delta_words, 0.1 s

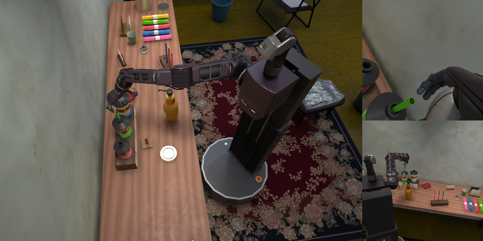R -319 1048 720, 1 100 3, -88 2 -48, 40, tips 12 13 105, 20 66 106, 5 65 105, -8 34 55, -18 33 49. Base. Camera 2160, -1 85 52, 100 1 0

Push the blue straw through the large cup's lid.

R right 20 up 5 away 49 cw 3 open 1t500500500i500500500m500500500r500500500l500499501 B500500500
